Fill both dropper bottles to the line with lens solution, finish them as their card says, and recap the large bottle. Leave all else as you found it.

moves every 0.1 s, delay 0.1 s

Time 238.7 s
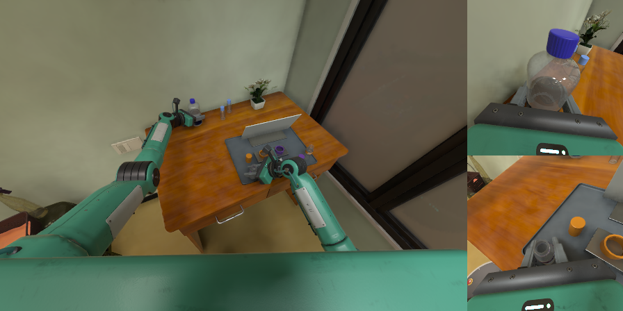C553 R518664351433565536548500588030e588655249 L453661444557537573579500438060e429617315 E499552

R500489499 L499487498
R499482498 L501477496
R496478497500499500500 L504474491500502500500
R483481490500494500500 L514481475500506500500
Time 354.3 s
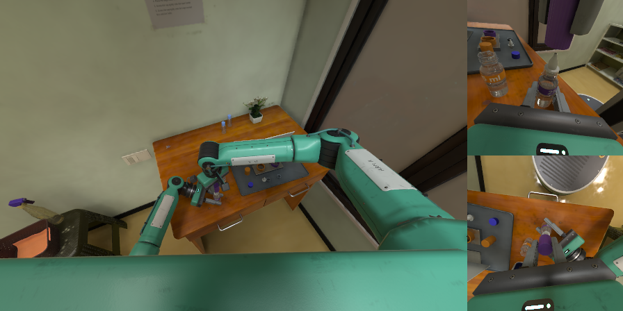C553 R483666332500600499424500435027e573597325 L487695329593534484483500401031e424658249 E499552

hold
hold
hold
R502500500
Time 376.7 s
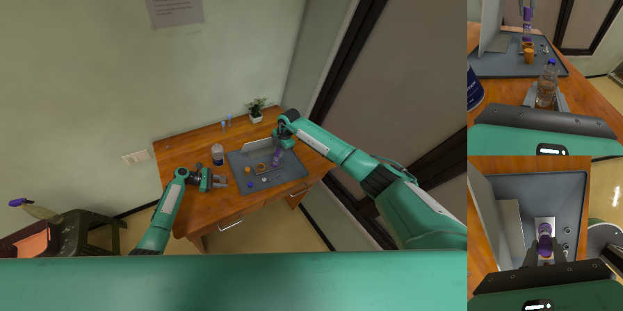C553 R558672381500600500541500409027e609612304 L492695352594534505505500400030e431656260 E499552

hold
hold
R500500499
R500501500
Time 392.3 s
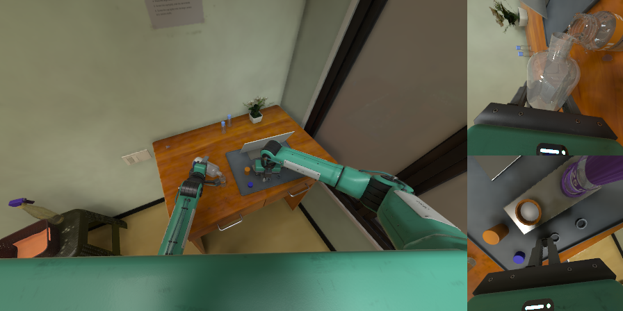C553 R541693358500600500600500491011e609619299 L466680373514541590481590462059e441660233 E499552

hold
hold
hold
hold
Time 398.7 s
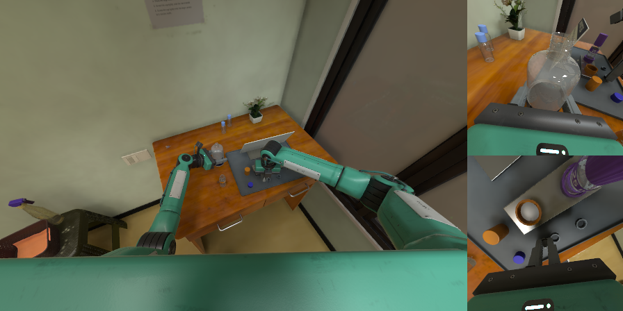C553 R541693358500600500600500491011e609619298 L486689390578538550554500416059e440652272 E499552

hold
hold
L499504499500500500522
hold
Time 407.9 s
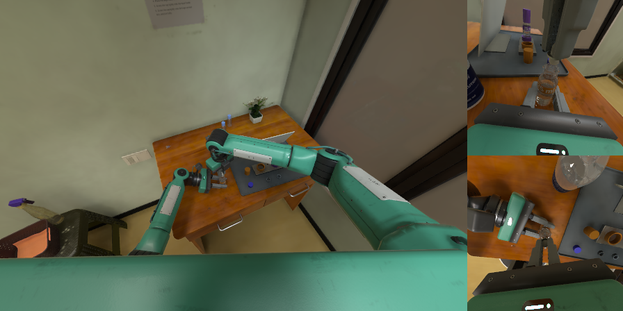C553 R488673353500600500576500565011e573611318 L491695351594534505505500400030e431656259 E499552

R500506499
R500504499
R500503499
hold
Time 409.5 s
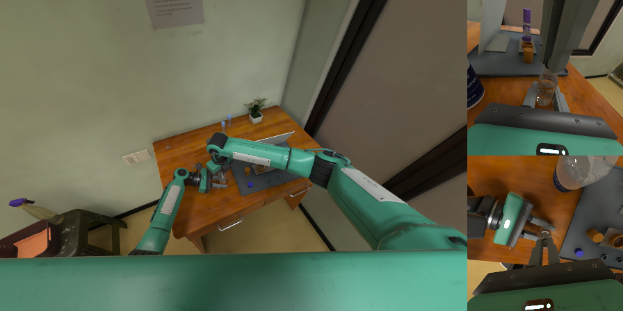C552 R488677354500600500576500565011e572613318 L491695352594534505505500400030e431656260 E499552

R501515498
R501515498
hold
hold
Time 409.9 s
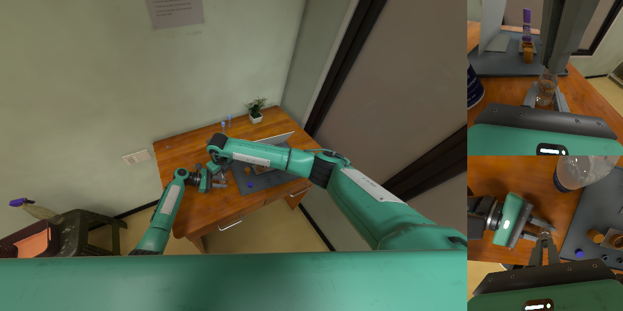C552 R488678355500600501576500565011e572613318 L491695352594534505506500400030e431656261 E499552

hold
R501513498
R501511498
R501507498
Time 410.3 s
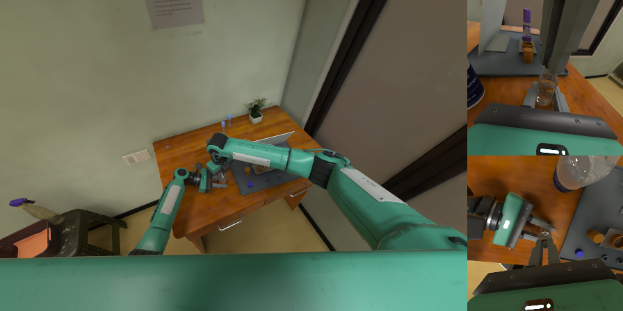C552 R488677354500600500576500565011e572613318 L491695352594534505505500400030e431656261 E499552

R501502498
R501499498
R501497498
R501496498
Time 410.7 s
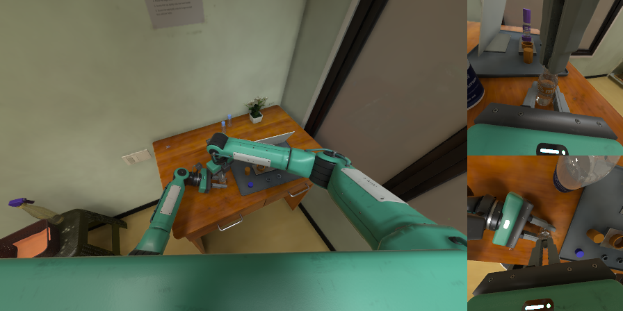C553 R488677354500600500576500565011e573613317 L491695352594534505505500400030e431656259 E499552

L500499499
hold
hold
R501499499
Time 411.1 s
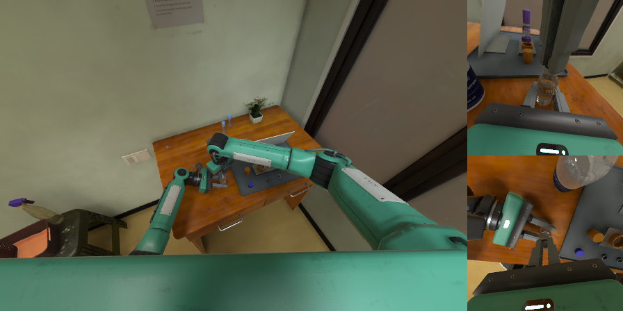C553 R488677353500600501576500565011e573613317 L492694351594534505505500400030e431656259 E499552

R501501499500500500519
hold
hold
hold
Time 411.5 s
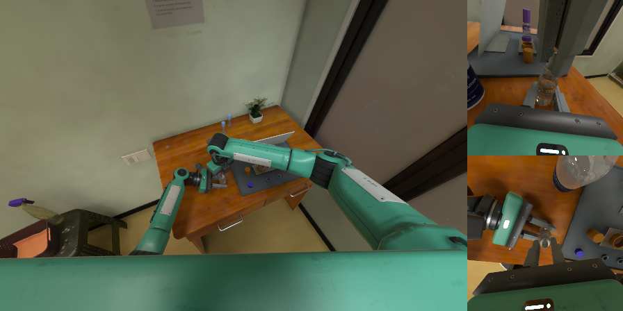C553 R489677353500600501576500564030e573613317 L491695351594534505505500400030e431656259 E499552

R500498499
R500494499
R500488499
R502480500e502495503
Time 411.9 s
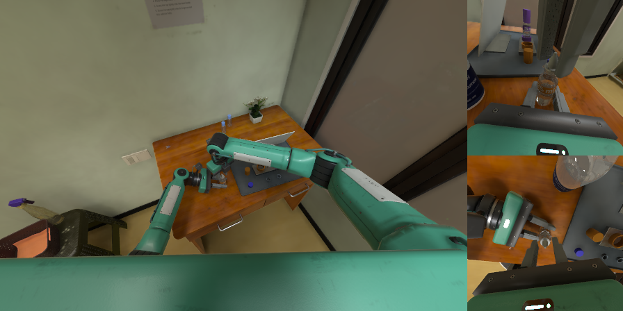C553 R488676353500600500576500565030e573612317 L491695351594534505505500400030e431656259 E499552

R507476503500499500500e506493503
R521488511500495500500
R535504519500491500518
R543512523499490500500
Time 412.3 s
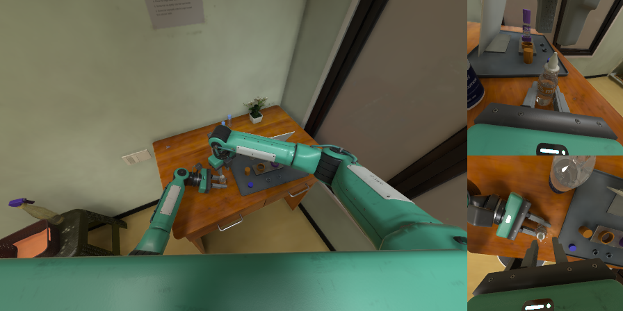C553 R493669356500600501574500567030e577610318 L492695352594534505505500400030e431656259 E499552

R544513524500490500500
R541513522500490500500
R537512520500491500500
R528508515500493500500
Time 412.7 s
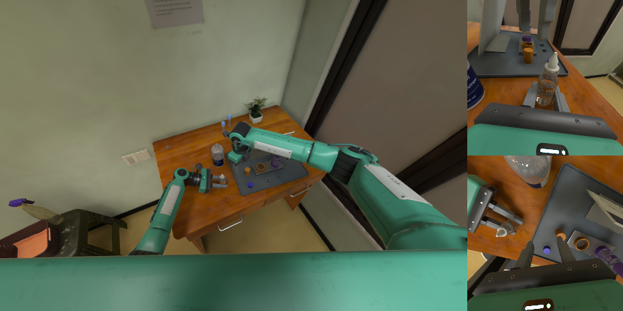C553 R513676367500600500561500579048e590607316 L491695351594534505505500400030e431656259 E499552

R518505509500496500500
R508502503
hold
hold
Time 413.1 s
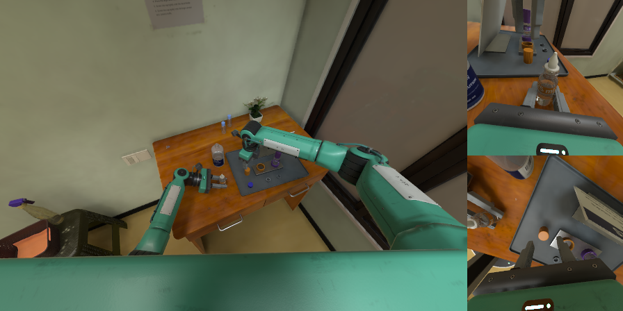C553 R520678370500600500557500582048e593607315 L491695351594534505505500400030e431656259 E499552

hold
hold
hold
R499499499
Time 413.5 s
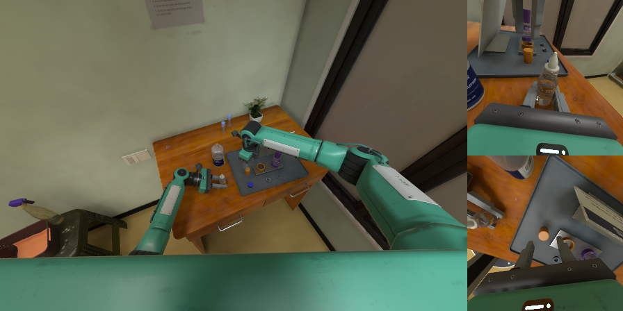C553 R520678370500600500557500582048e593607315 L491695351594534505505500400030e431656259 E499552

hold
hold
hold
R500507498500500500495
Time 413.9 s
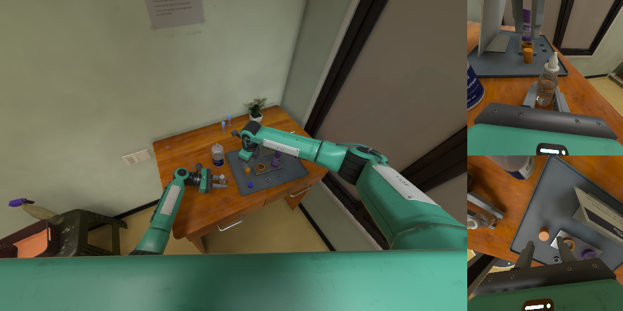C553 R520678370500600500557500582048e593607315 L491695351594534505505500400030e431656259 E499552

R499516498
R499522497
R499523498501500500496
R499520498
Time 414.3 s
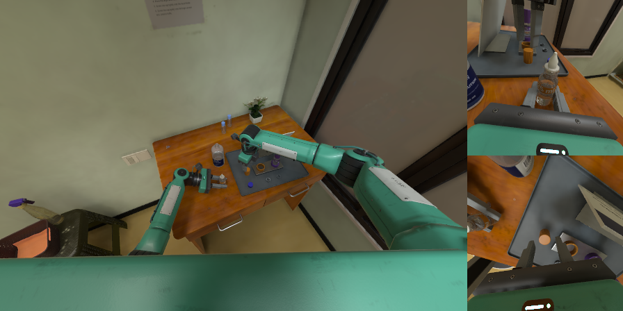C553 R520684370500600500557500582043e591609315 L491695351594534505505500400030e431656259 E499552

R500516498
R500511499
R500506500500500500500
hold
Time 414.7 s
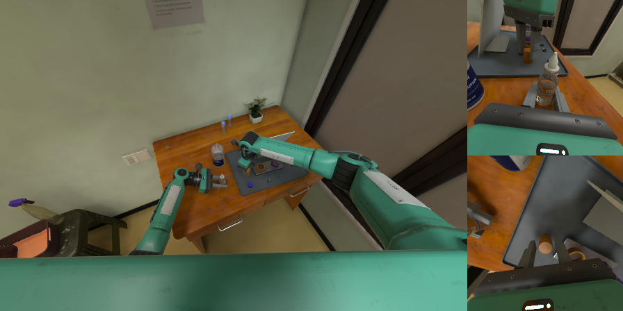C553 R520692370500600500557500582039e589612313 L491695351594534505505500400030e431656259 E499552

R500500499
R500499499500500500493
hold
R500499499500500500493
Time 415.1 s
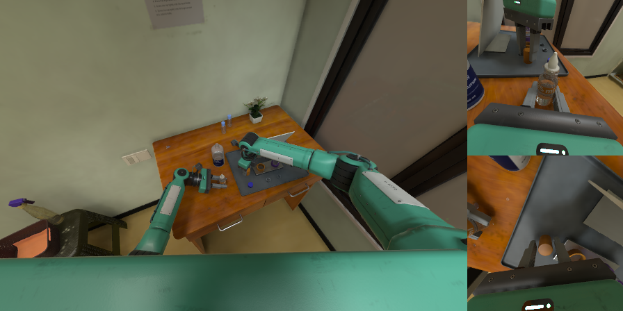C553 R520693370500600500557500582032e589613313 L491695351594534505505500400030e431656259 E499552

hold
R500499499500500500493
hold
hold
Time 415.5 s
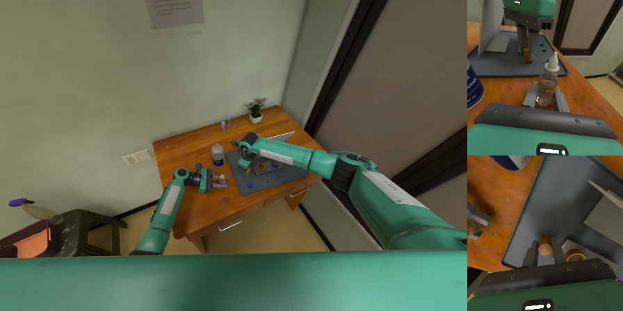C553 R519693370500600500557500582027e589613313 L491695351594534505505500400030e431656259 E499552

hold
R500494499
R500488499500499500500
R499481499500497500500
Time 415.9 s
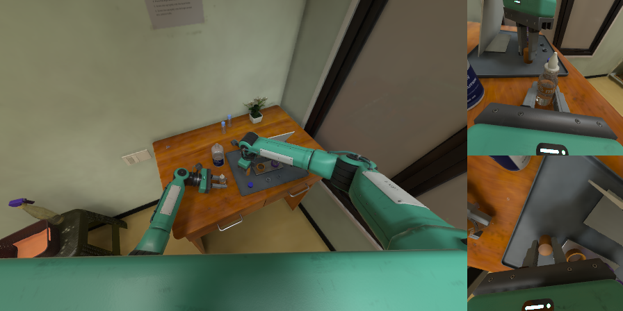C553 R519692370500600500557500582027e589612313 L491695351594534505505500400030e431656259 E499552

R497476497500492500500
R491476493500479500500
R485479490500465500500
R480481488500457500500
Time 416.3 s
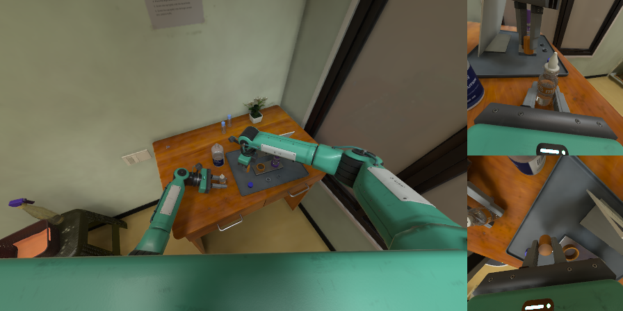C553 R517682368500600500536500593027e590606316 L491695351594534505505500400030e431656259 E499552

R478482487499454500500
R479482487499453500500
R480481487500453500500
R479482486500452500500
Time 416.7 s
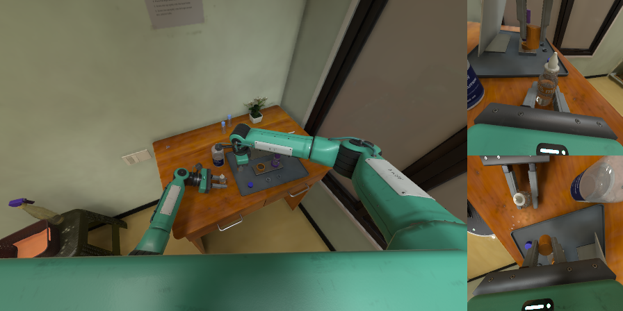C553 R507674363500600500467500594027e587600321 L491695351594534505505500400030e431656259 E499552

R479482487499452500500
R479482487499453500500e486489508
R479482487499453500500e484489508
R479482486499452500500e485486508
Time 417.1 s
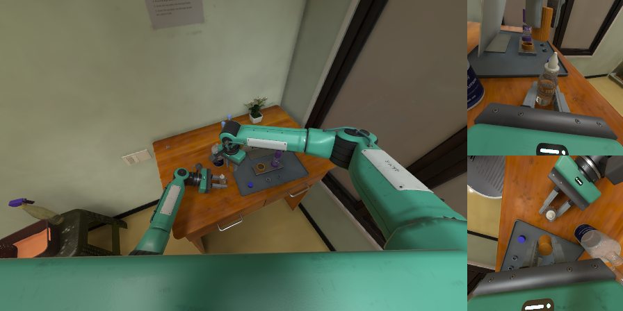C553 R499667358500600500417500556027e583595324 L491695351594534505505500400030e431656259 E499552

R480483488500454500500e485487507
R485492490500464500500
R489500493499476500500
R495507496499488500500
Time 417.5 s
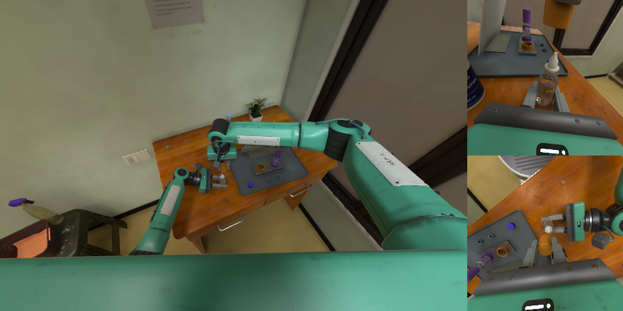C553 R490661353500600500401500489027e576590327 L492695351594534505505500400030e431656259 E499552

R499510498
R501509499
R501505499501500501500
R500503499
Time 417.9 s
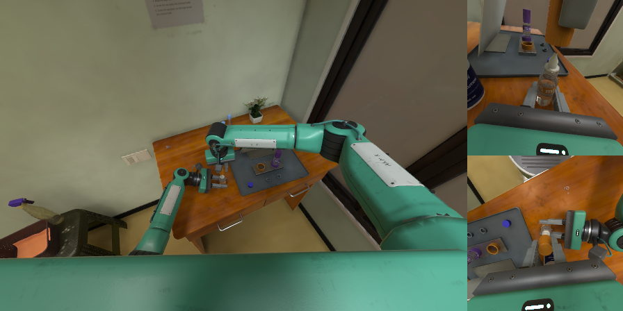C553 R489665353500600499402500482027e575592326 L491695351594534505505500400030e431656259 E499552

hold
hold
hold
hold
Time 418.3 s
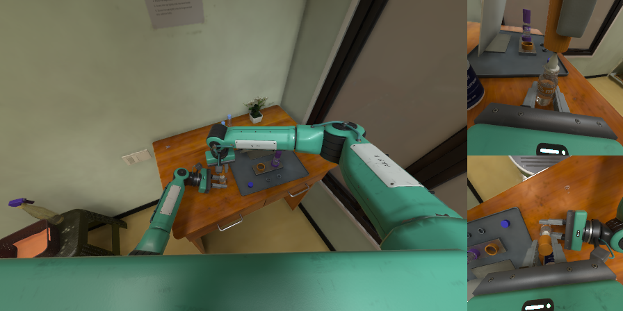C553 R489666353500600500402500482027e575592326 L491695351594534505505500400030e431656259 E499552

hold
hold
R500500499
R500500498
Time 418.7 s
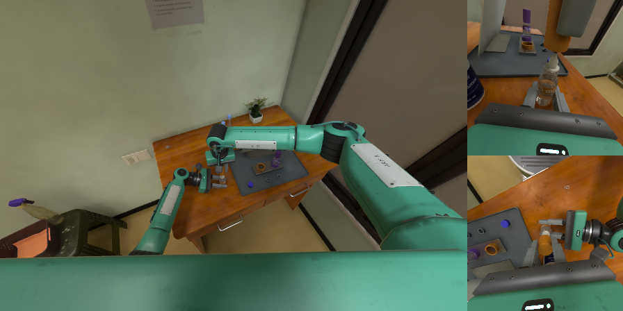C553 R489666353500600500402500482027e575592326 L491695351594534505505500400030e431656259 E499552

R500501497
R500503497
R500508498
R500512499
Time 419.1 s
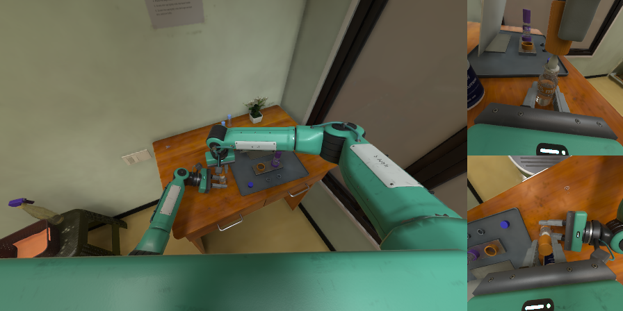C553 R488667352500600500402500482027e575593326 L491695351594534505505500400030e431656259 E499552

R500512499
R501510499
R501508499
R500506499
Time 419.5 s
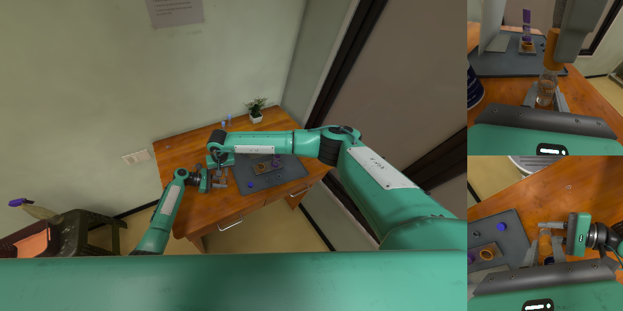C553 R488673352500600500402500482027e574596325 L491695351594534505505500400030e431656259 E499552

R500503499
R501502499
hold
hold
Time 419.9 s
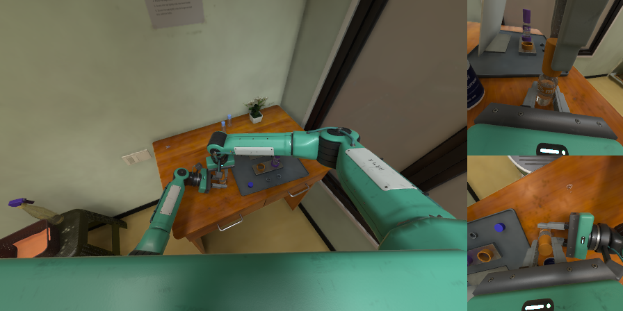C553 R488675352500600500402500482027e574596325 L491695351594534505505500400030e431656259 E499552

hold
hold
hold
hold
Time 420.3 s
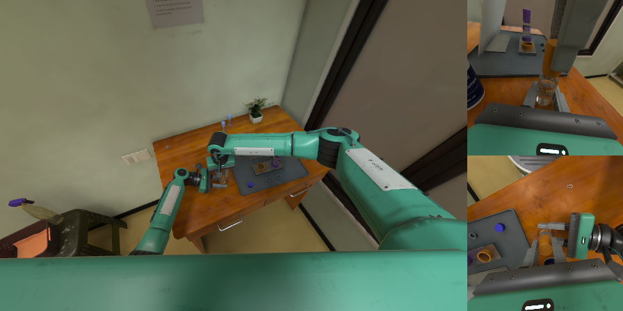C553 R488675352500600500402500482027e574596325 L491695351594534505505500400030e431656259 E499552

hold
hold
hold
hold
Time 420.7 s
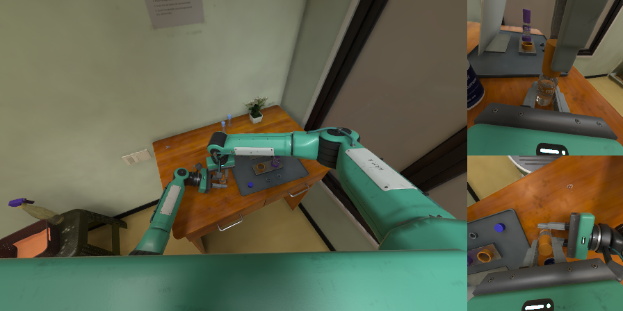C553 R488675352500600500402500482027e574596325 L491695351594534505505500400030e431656259 E499552

R500500499
R500501499500502500500
R500502499500511500500
R500502499500523500504
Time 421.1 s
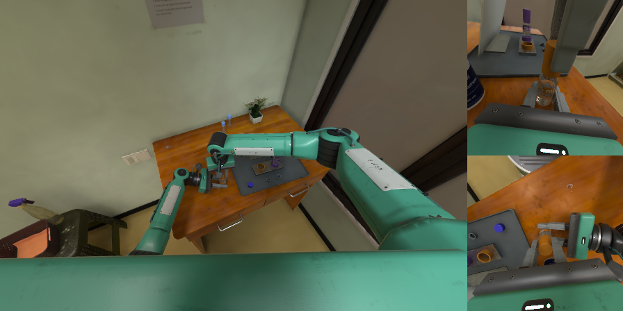C553 R488675352500600500401500483027e574597325 L491695351594534505505500400030e431656259 E499552

R500501499500537500500
R500500499500548499500
R500500500500552499500
R500500499500553499500
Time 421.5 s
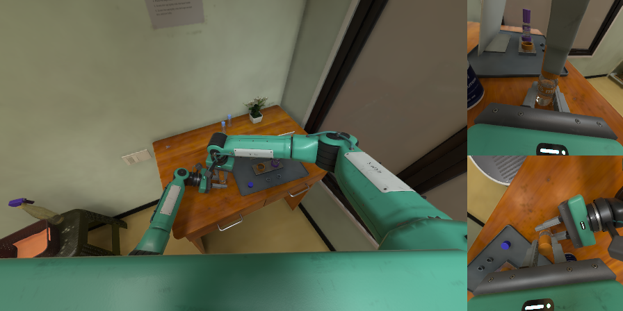C553 R488676352499600500406500535027e574600324 L492695351594534505505500400030e431656259 E499552

R500500499500553499500e499516492
R500500499500553499500
R501500499500553499500
R501500499500553499500
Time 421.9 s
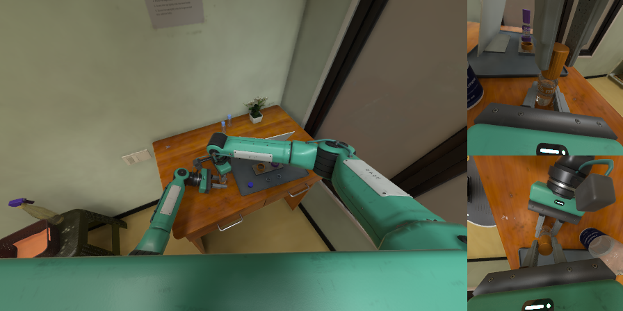C553 R488676353499600500461499592027e573606321 L492695351594534505505500400030e431656259 E499552

R501500499500553500500
R501500499499553500500
R501500498499553499500
R500500498499553499500e494517490
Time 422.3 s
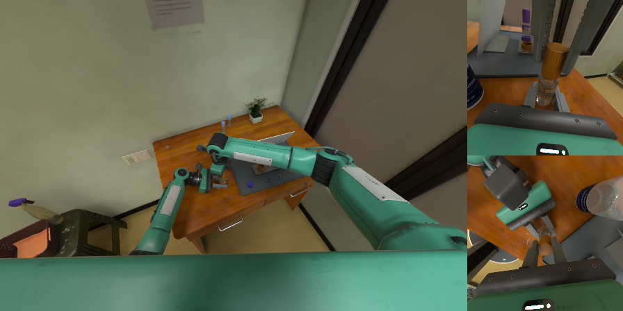C553 R488676353499600501540499592027e573612317 L492695351594534505505500400030e431656259 E499552

R500500498499553500500
R501500498499553500500
R500500497499553500500
R500499497499553500500
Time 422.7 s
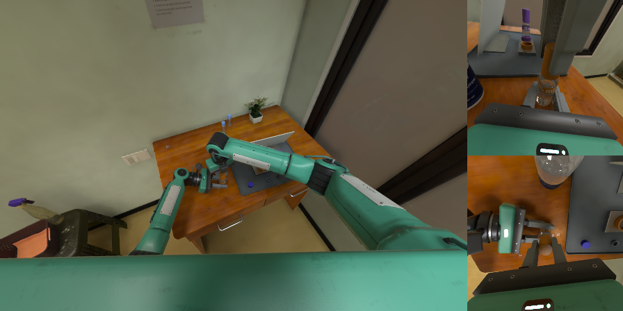C553 R489676354500600501597500524027e571620312 L492695351594534505505500400030e431656259 E499552

R500499497499553500500e490518485
R500499497499553500500
R500500497499553500500
R500500497499553500500e494508494
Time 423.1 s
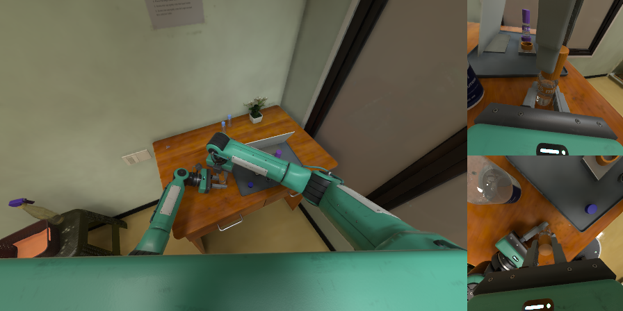C553 R489677353500600501589500455027e569627307 L491695351594534505505500400030e431656259 E499552

R499499497499553500500e498501500
R499499497499551500500e497501499
R499499497499541500500
R499499497499530500500
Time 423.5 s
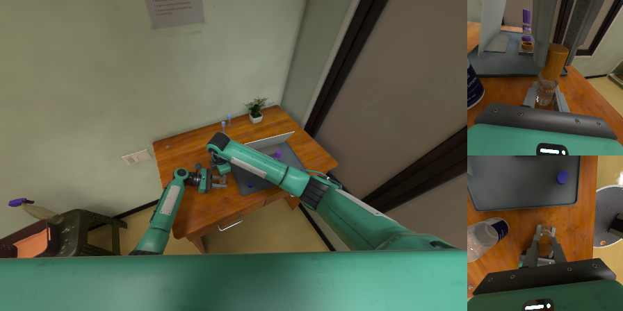C553 R489677353501600501522500403027e567630304 L491695351594534505505500400030e431656259 E499552

R499499497499516500500
R499499497499505500512
hold
hold
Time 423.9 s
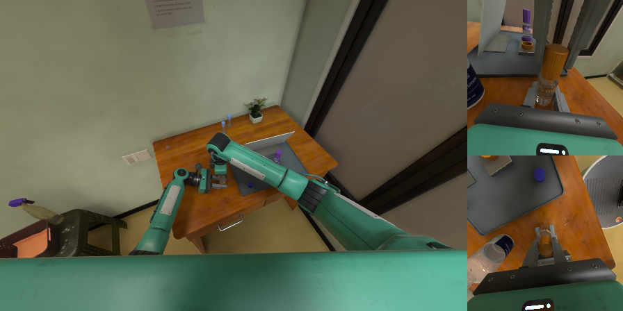C553 R489677353501600500501500400037e566631303 L491695351594534505505500400030e431656259 E499552

hold
R500498499500497500500
R500499500500488500500
R500499500500477500500
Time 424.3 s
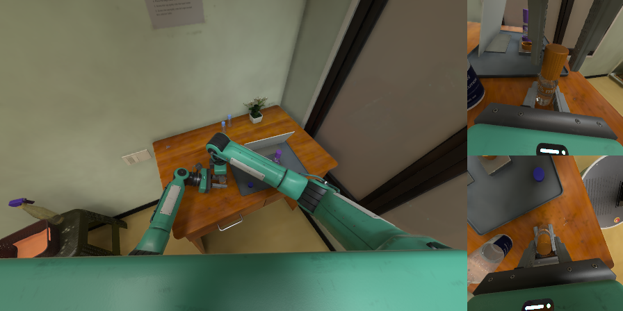C553 R489677353501600500506500400039e566630304 L491695352594534505505500400030e431656259 E499552

R500499500500463500500
R500499500500452501500
R501499500500448501500
R501499499500447500500
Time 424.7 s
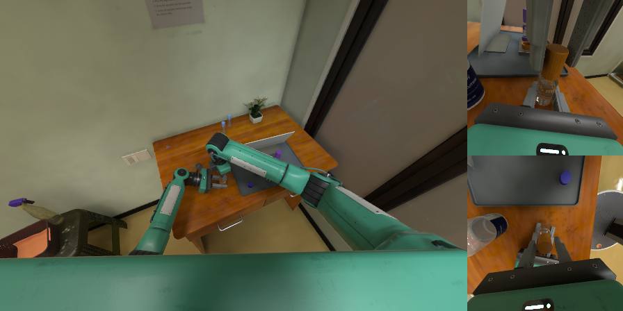C553 R489677353501600500553500415039e569626308 L491695352594534505505500400030e431656259 E499552

R500499499500447500500
R500499500499448500500
R500499500499447500500
R499499499500447500500
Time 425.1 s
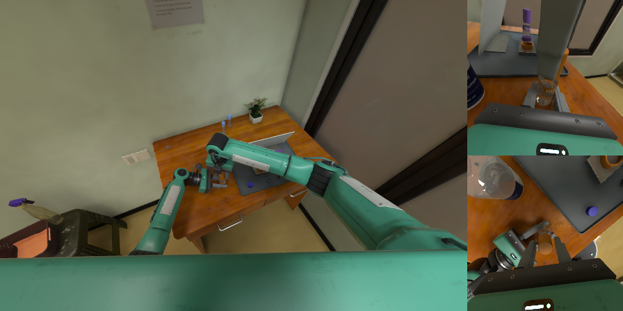C553 R489677353501600500599500490039e572616315 L491695352594534505505500400030e431656259 E499552

R500499498500447501500
R500499498499447501500
R500499499499447500500
R500499499500447500500e499489507
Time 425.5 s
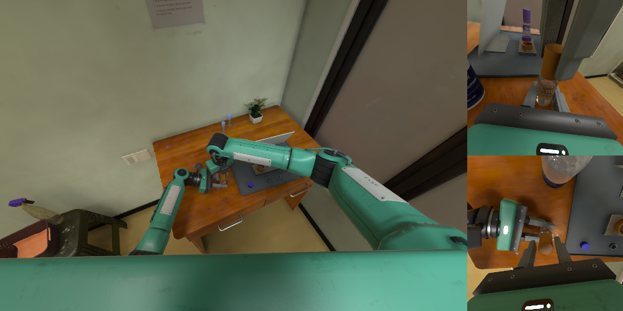C553 R488677353500600500582500558039e573611318 L491695352594534505505500400030e431656259 E499552

R500499499500447500500
R500499498500447500500
R500499498499447500500
R501499498499448500500
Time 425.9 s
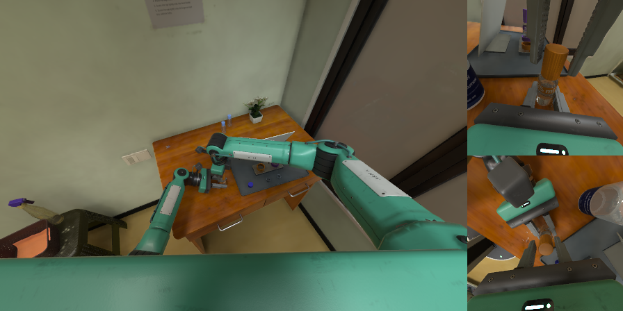C553 R488677352500600500504500600039e573604322 L491695351594534505505500400030e431656259 E499552

R501499499499448501500
R501499499499447501494
R501499499500447500500
R501499498500447500500
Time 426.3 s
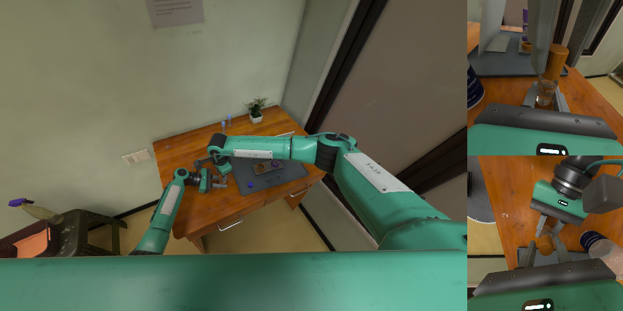C553 R488677352499600500439500579034e573599324 L491695351594534505505500400030e431656259 E499552

R501499498500447500500
R501499499499449500500
R502499500499458500500
R501499499500470500493
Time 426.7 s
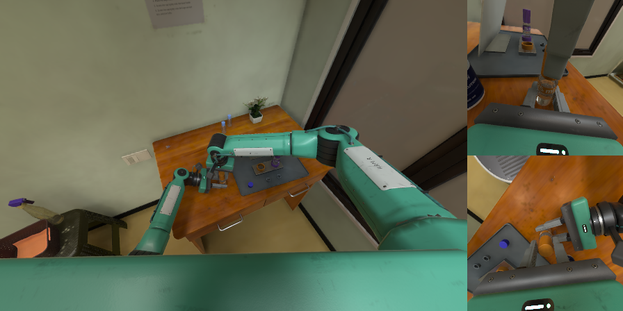C553 R488677352500600500401500511033e573594326 L491695351594534505505500400030e431656259 E499552

R501499499500484500500
R500498499500495500493
hold
R500499499500500500493
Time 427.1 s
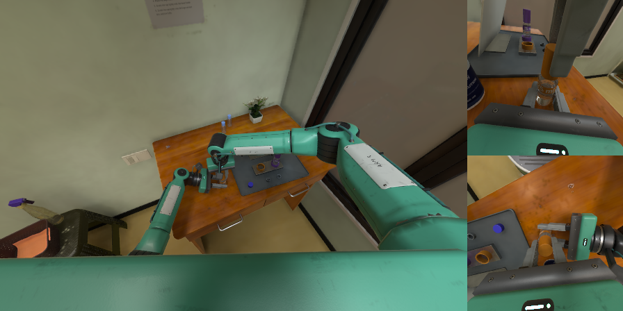C553 R488677352500600500402500482027e572593327 L491694351594534505505500400030e431656259 E499552

R500499499500500500504
hold
hold
hold
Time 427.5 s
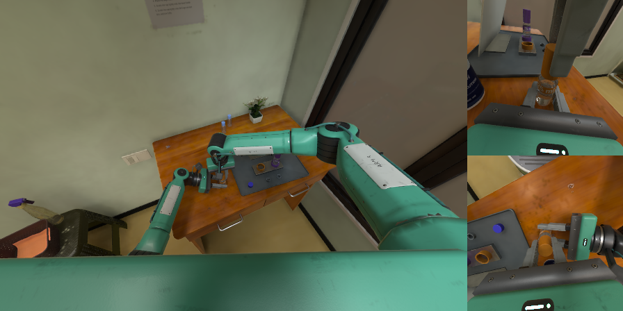C553 R488677352500600499402500482027e572593327 L491695351594534505505500400030e431656259 E499552

hold
R500499499500512500500
R500499499500525500500
R500499499501537500500
